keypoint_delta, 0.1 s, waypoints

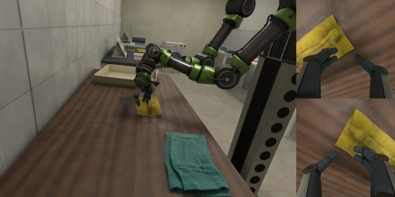R -7 356 1029, 2 100 -2, 68 -3 -73, 39, tips 0 -29 146, 12 28 146, -12 28 146. L 6 355 838, 2 100 3, -58 3 -81, 39, tips 0 28 146, 12 -27 147, -12 -27 147. Base. Camera 1249, 4 37 93, 99 -10 0

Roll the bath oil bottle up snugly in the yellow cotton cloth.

R507500499500501501506499495t500500500i500501500m500500500 L508501505503500505498500497t500500500i500500500m500501500 B500500500
